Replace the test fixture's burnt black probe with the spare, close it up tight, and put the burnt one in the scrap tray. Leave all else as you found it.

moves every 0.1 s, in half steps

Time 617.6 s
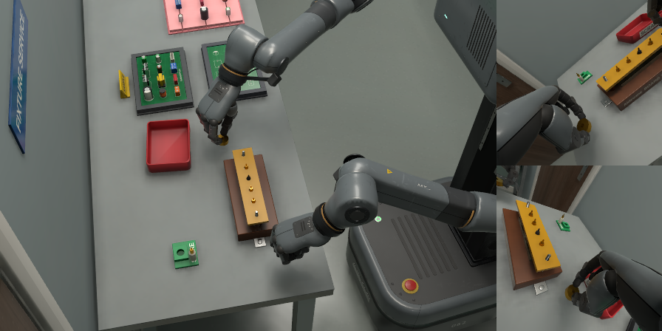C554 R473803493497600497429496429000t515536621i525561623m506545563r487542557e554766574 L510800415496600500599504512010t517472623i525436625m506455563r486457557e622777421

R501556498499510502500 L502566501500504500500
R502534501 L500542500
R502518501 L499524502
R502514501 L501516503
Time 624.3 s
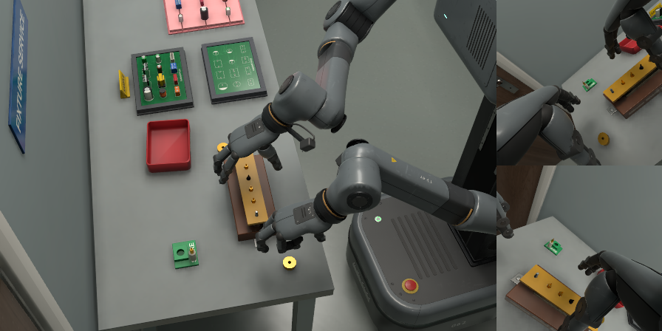C554 R490787457500600500402500482096t517487622i529606623m506607625r487540567e547764543 L510786415496600500599504511096t517513622i529394624m506398624r487460566e618776418

hold
hold
hold
R500504500t500505502i500497501m500499500e495496502 L502500501t500499500m500501500
R500510500t500514502i499488502m500493500e491494508 Lt500494502i499506501m500507500
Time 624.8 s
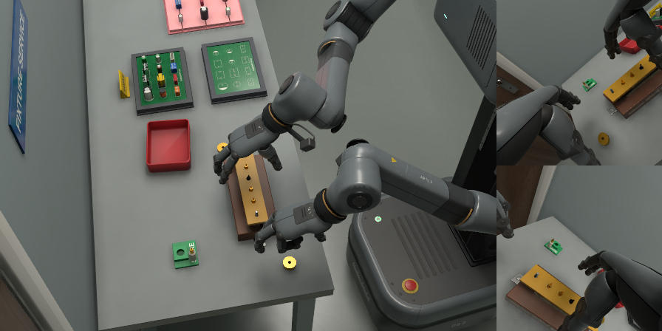C554 R490787457500600500402500482096t517487622i529606623m506607625r487540567e547764543 L510786415496600500599504511096t517513622i529394624m506393625r487460566e618776418

R500514500t499518502i498484502m500488500e490492509 L502498501t500489502i499511501m500512500
R500518500i499487500m500488500e493494508 L504498501501500498500t499484501i499512501m500511500
R500522500501500498500t500510500i499490500m500488500e496498505 Li499512500m500511500
R500524500t500504500i499491500m500488500 L503500499t500491500i499511500m500512500
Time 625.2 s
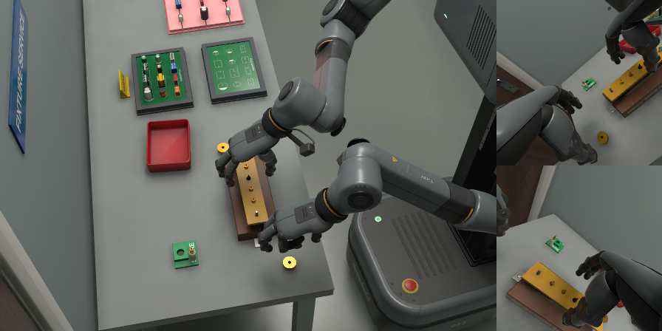C554 R490791457500600500402500482068t517506624i527588625m506593625r487540567e546763545 L511786415497600500599503511072t517497624i528409625m506407625r487460566e618776418

R500526500t500506500i500496500m500488500 L503498499t500490500i499511500m500512500
R500526500i500496500m500495500 L504498501499500497500t500493500i499509500m500511500
R500524500t500502500m500496500 L506500502i500505500m500505500
R501520498t500498500i500500499m500499500 L504500501t500497500i500503500m500504500
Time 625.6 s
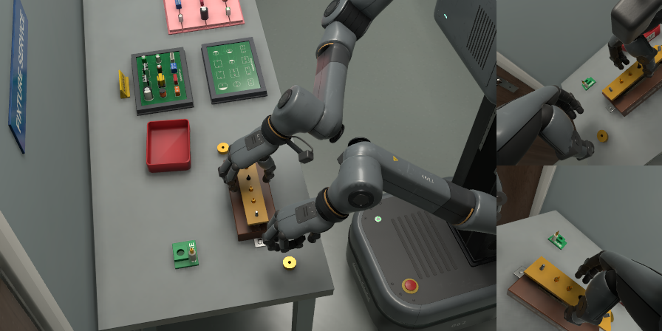C554 R490796457500600500402500482054t517511624i527582625m506583625r487540567e547764545 L512786415498600499599502511051t517488624i527421625m506420625r487460566e618776418

R501514498t500505499i500497499m500495499r500500499 L504500499501500498500t500497500
R500510500t500500499i500499500m500499500r500501500 L504498499t500501500m500501500
Rt500505499i500497500m500497499 L504498501501502498500t500494499i500504499m500504499
Rt500499500i500501500m500502500r500500501 L504500501t500498500i500501500m500500499
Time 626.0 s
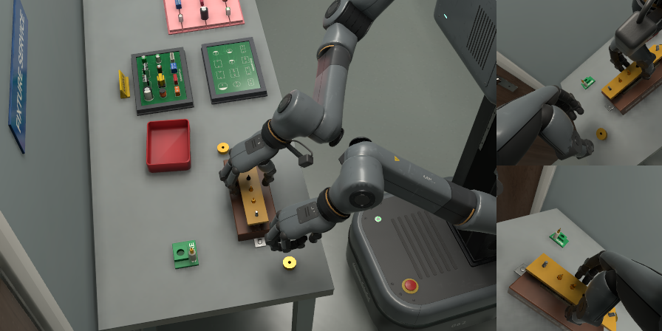C554 R490799457500600500402500482050t517513623i527580624m506579624r487541567e547764545 L513786415499600500599501510047t517486624i526423625m506423625r487460566e619776418

Ri500501500 Li500499500m500499500
L503500499
L502498501501500498500i500499500
L502498501
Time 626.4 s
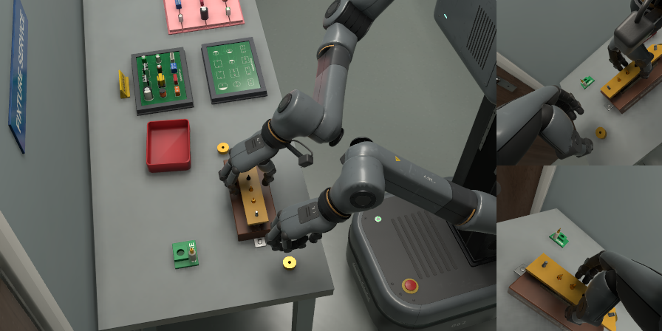C554 R490799457500600500402500482052t517513623i527581624m506581624r487540567e547764545 L513786415499600500599500510046t517485624i526422625m506422625r487460566e619776418

R500500500
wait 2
Rt500503500i500497500m500498500
Rt500505500i500495500m500495500
Rt500505500
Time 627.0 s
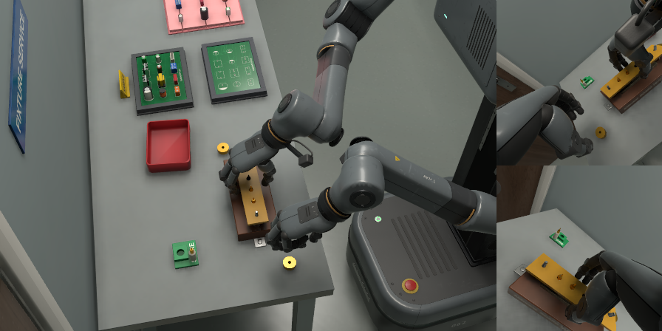C554 R490799457500600500402500482047t517515623i526578625m506579624r487540567e547764545 L513785415500600500599500510046t517485624i526422625m506422625r487460566e619776418

Rt500504500i500495500m500495500
Rt500504500i500495500m500496500
Rt500499500i500501500m500496500
Rt501506499i500498499m500498499r500500499
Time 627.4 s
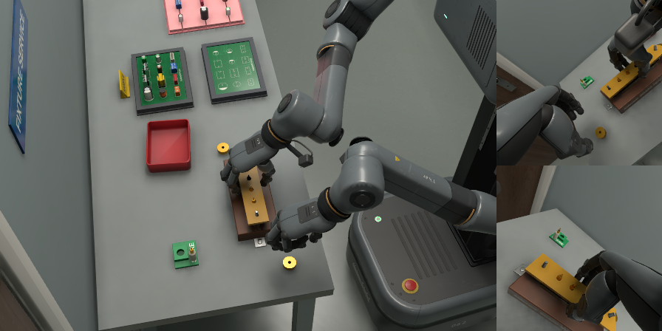C554 R490799457500600500402500482042t517516624i526576625m506575625r487540567e547764545 L513786415500600500599500510046t517485624i526422625m506422625r487460566e619776418

Rt501514498i500494499m500496499r500500497
Rt501521496i499491499m500493498
Rt501519496m500492498r500500497
Rt502519496i499489498m500490497r500500497
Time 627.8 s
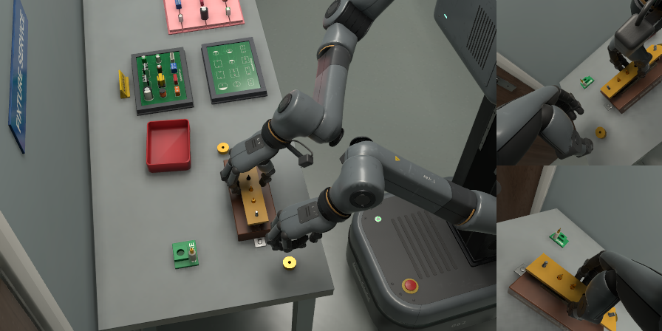C554 R490799457500600500402500482039t516520623i526575625m506575624r487540564e547764545 L513785415500600500599500510046t517485624i526422625m506422625r487460566e619776418

Rr500500497
Rr500500497
R500498500m500490498r500500497
R500488500
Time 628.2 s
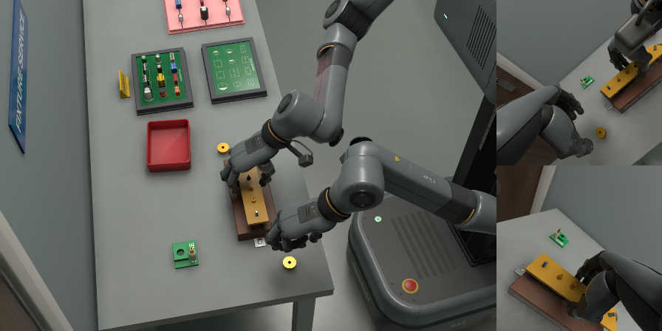C554 R490799457500600500402500482039t517519623i526574624m506575624r487540560e547764545 L513786415500600500599500510046t517485624i526422625m506422625r487460566e618776418

R500478500r500501497
R500474500
R501470503
R497464508500498500500r500501499
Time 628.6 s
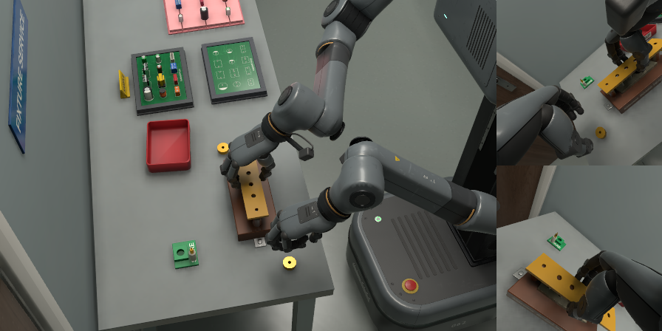C554 R490794457500600500402500482039t517519623i526574624m506574625r487541557e547763545 L513786415500600500599500510046t517485624i526422625m506422625r487460566e618776418

R492460518500492500500 L499500504
R483470537500480500500 L491500520
R478484552500470500500e489494564 L480500540
R476496557501466498500e491492571 L469498561
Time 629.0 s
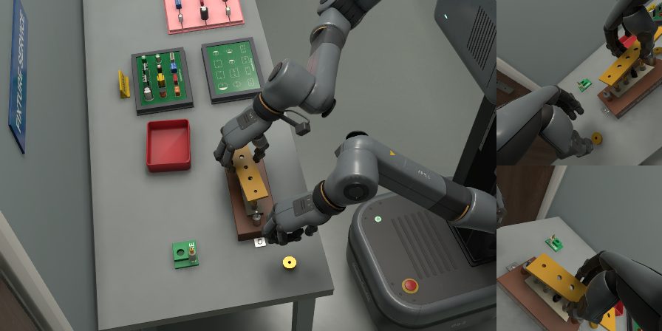C554 R487788464500600500405500469039t517519623i526574624m506574625r487542557e544762553 L511786419500600500599500510046t517485624i526422625m506422625r487460566e616776419

R474498559499466497500e495490570 L460498579
R474502557499466497500 L458498585
R474502557500466500500 L456498586
R474502557500466500500 L456498586
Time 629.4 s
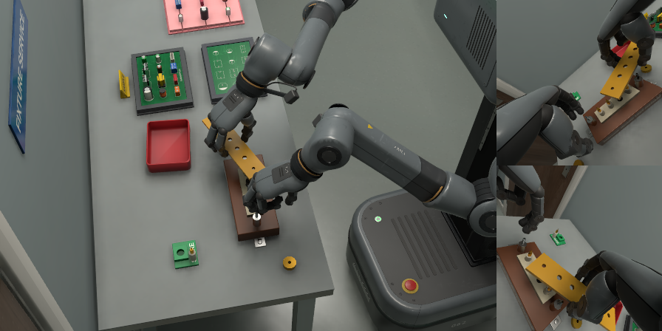C554 R481788478500600500418500443039t517519623i526574624m506574625r487542557e544760567 L501785440500600500599500510046t517485624i526422625m506422625r487460566e606776425

R474500557500466500500 L458498587e449490525
R476500557501464498500 L458500587e447482507
R476502557501466498500 L460504581e449480506
R476502551501468498500 L468512563500500500500e461482504
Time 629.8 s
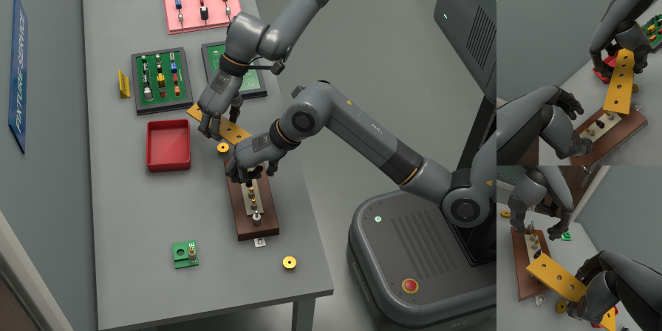C554 R475788490500600500435500424039t517519623i526574624m506574625r487542557e544755579 L492786458500600500599500510046t517485624i526422625m506422625r487460566e595773428

R481500544500474500500 L479516543e474484495
R489498526500484500500 L489512520e488492492
Le498498495
R501498498500500500500
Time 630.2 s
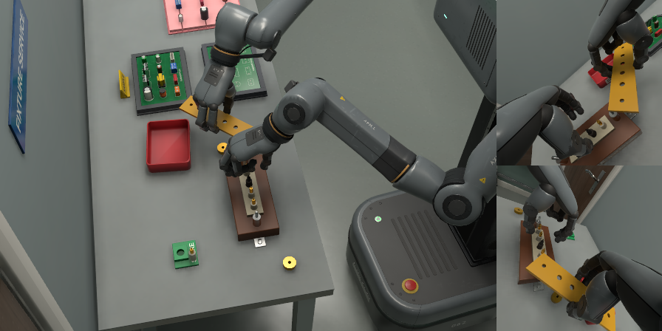C554 R473788495500600500444500417039t517519623i526574624m506574625r487542557e543752583 L490788461500600500599500510046t517485624i526422625m506422625r487460566e591771428

R501498498
hold
hold
L500508500t500495500i500505500m500505500
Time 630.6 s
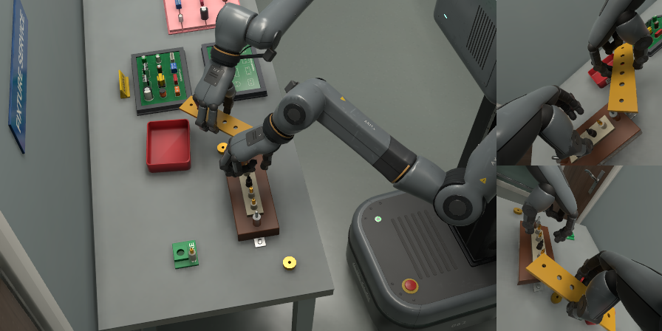C554 R473788495500600500443500418039t517519623i526574624m506574625r487542557e543752583 L490788461500600500599500510046t517485624i526422625m506422625r487460566e591771428

L500518500
L501530498t500495500i500505500m500505500
L501534498t500495500i500505500m500505500
L500534500t500496500i500505500m500505500
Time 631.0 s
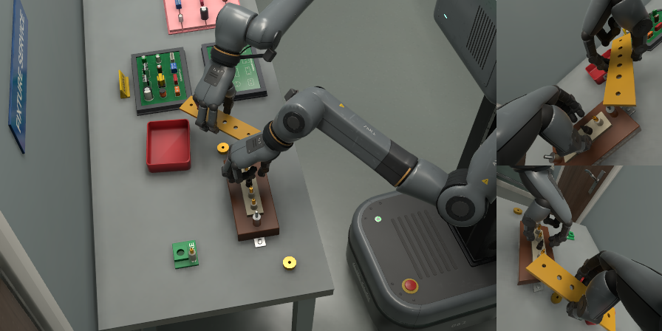C554 R473788495500600500443500418039t517519623i526574624m506574625r487542557e543752583 L490795461500600500599500510032t517478624i526429625m506429625r487460566e593772428

L500528500499498502500t500495500i500505500m500505500
L502520501t500495500i500505500m500505500
L502514501500500500500t500495500i500505500m500505500
L500512500t500495500i500505500m500505500
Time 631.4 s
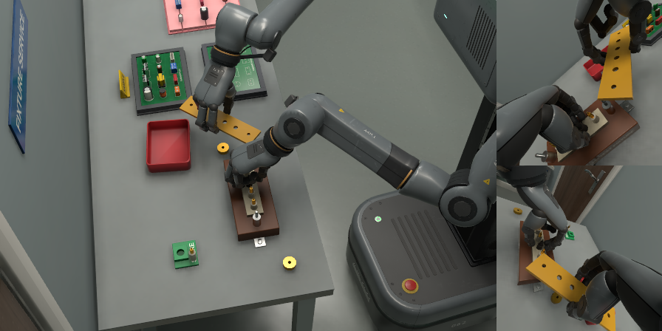C554 R473788495500600500443500418039t517519623i526574624m506574625r487542557e543752583 L490799461500600500599500511021t517473624i525435625m506435625r487460566e594772428

L500510500t500495500i499505500m500505500
L500506500t500495500i499505500m500505500
Lt500495500i499506500m500505500
Lt500495500i499506500m500505500
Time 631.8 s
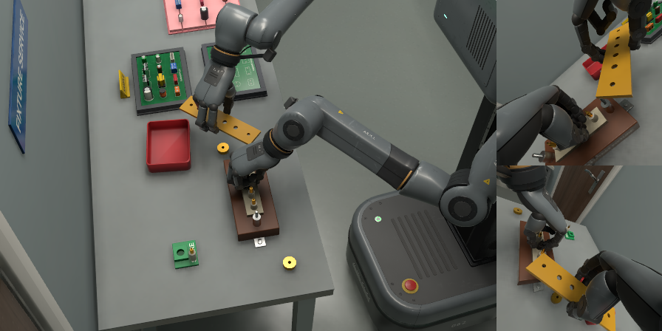C554 R473788495500600500443500418039t517519623i526574624m506574625r487542557e543752583 L490800461500600500599500511009t517467624i525442625m506441625r487460566e595773428

Lt500494500i499506500m500501500
Lt500498499i500502499m500502499
Lt501487496i499507497m500507497r500500499
Lt502478491i499511495m500512494r500500497
Lt503477491i499512495m500512494
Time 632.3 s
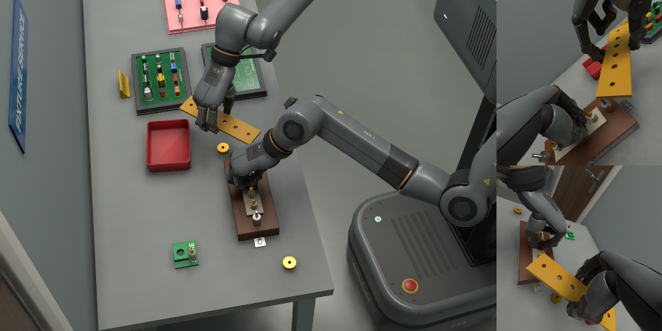C554 R473788495500600500443500418039t517519623i526574624m506574625r487542557e543752583 L490800461500600500599500511004t517464624i524444625m506442625r487460565e595773428

Li499512495m500512494r500500497
Lt503477491r500500497
Lt503477490i499512495m500513494
Lt503476490r500500497
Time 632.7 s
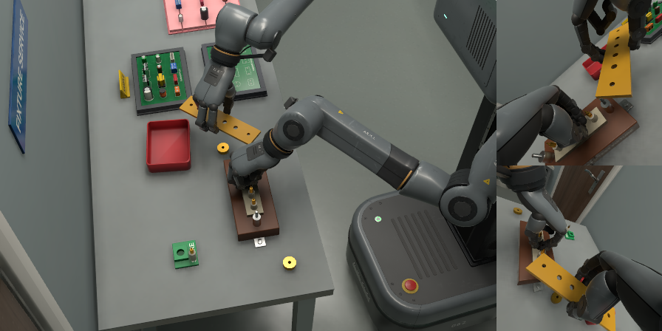C554 R473788495500600500443500418039t517519623i526574624m506574625r487542557e543752583 L490800461500600500599500511003t517463623i524444624m506442625r487459561e595773428

Li499513495
Lt503475490r500499497
Lt503475489m500514493
Lt503474489r500499498
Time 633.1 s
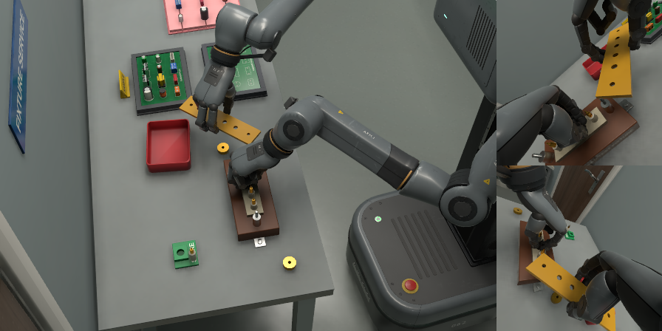C554 R473788495500600500443500418039t517519623i526574624m506574625r487542557e543752583 L490800461500600500599500511003t517463623i524445625m506442625r487459558e595773428

L501498498t503474488i499514494r500499499
L501496498t504473488m500515492r500499499
Li499515494
Lt504471486i499516493m500516491
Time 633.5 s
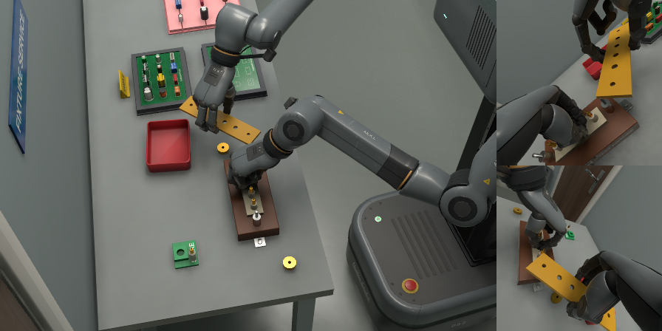C554 R473788495500600500443500418039t517519623i526574624m506574625r487542557e543752583 L490800461500600500599500511003t517463623i524445625m506442625r486458557e595773428

Lt504470485m500517491
hold
L501492498t504470486
L500482500
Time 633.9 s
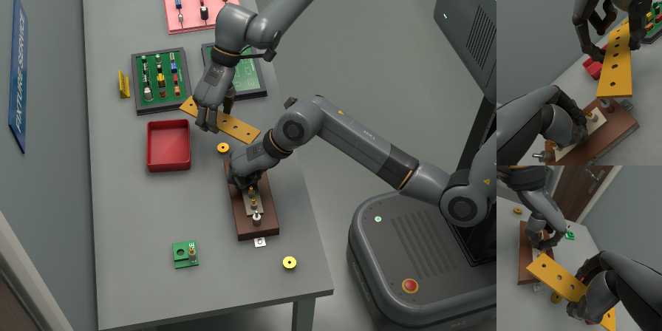C554 R473788495500600500443500418039t517519623i526574624m506574625r487542557e543752583 L490800461500600500599500511002t517463623i524445625m506442625r486457557e595773428

L500468500
L500454500
L489448494
L467456485
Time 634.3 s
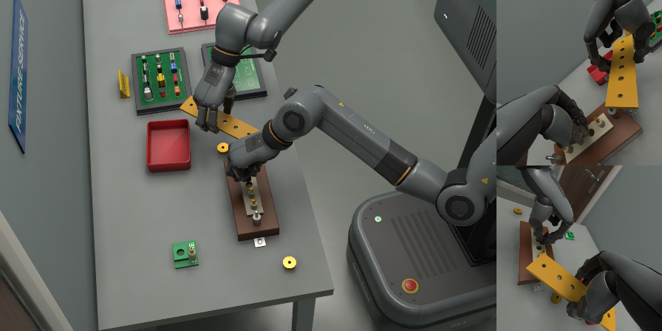C554 R473788495500600500443500418039t517519623i526574624m506574625r487542557e543752583 L489791461500600500599500511002t517463623i524445625m506442625r486457557e592771428

L439470473
L419488466
L412506461
L419526464e449454489
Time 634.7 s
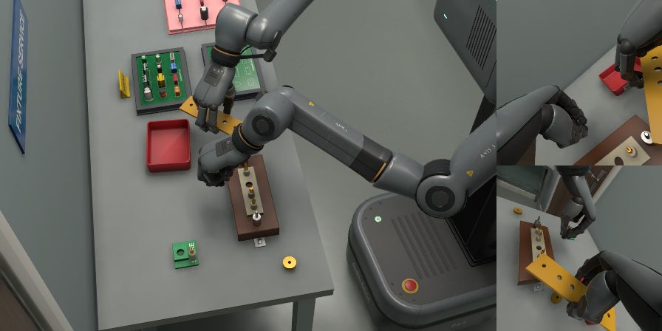C554 R473788495500600500443500418039t517519623i526574624m506574625r487542557e543752583 L473788454501600500599499511002t517463623i524445625m506442625r486457557e580763429

L438550470e463462483
L463574479e484484497
L484578490
L496560499
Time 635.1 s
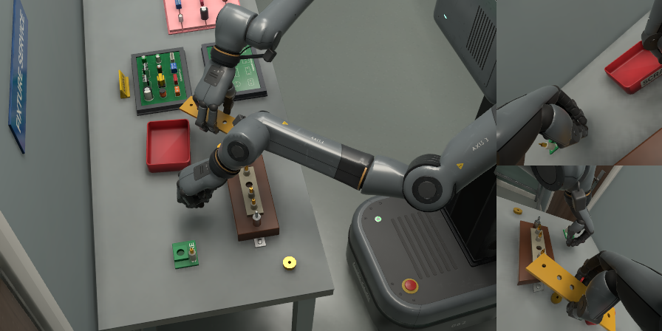C554 R473788495500600500443500418039t517519623i526574624m506574625r487542557e543752583 L463801449501600500599499511002t517463623i524445625m506442625r486457557e574758428

L502540501
L503524499e503502497
L503514499e501498492
hold
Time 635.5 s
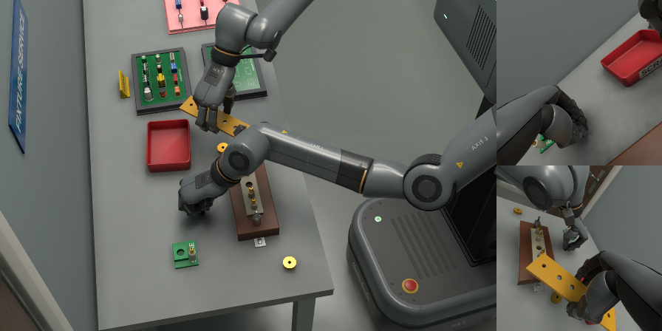C554 R473788495500600500443500418039t517519623i526574624m506574625r487542557e543752583 L463807449500600500599500511002t517463623i524445625m506442625r486457557e575759428

hold
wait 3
L500502500
L500504500
L500500500
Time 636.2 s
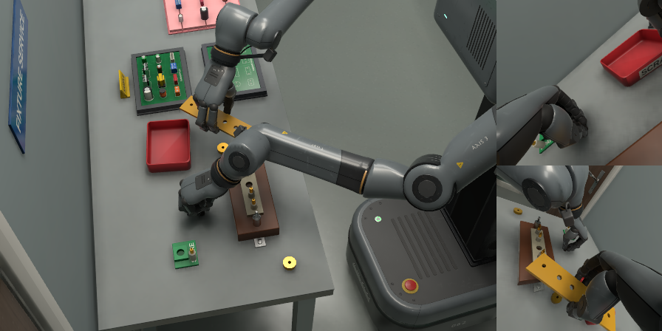C554 R473788495500600500443500418039t517519623i526574624m506574625r487542557e543752583 L463808449500600500599500511002t517463623i524445625m506442625r486457557e575759428

Rm500490496r500501500
L500500500
hold
hold
